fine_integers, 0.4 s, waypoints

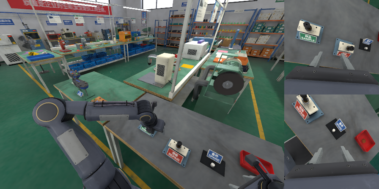R 383 -168 151, 38 19 -91, 82 -53 23, 60. L 382 206 171, 40 -14 -91, 14 -97 21, 59. Base. Camera 42 54 667, 66 50 -57, 61 -79 0
38318,-16784,15100,26351,15159,6739,6011,38202,20616,17077,28911,2640,5798,5936,0,0,0

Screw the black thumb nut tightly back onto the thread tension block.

done
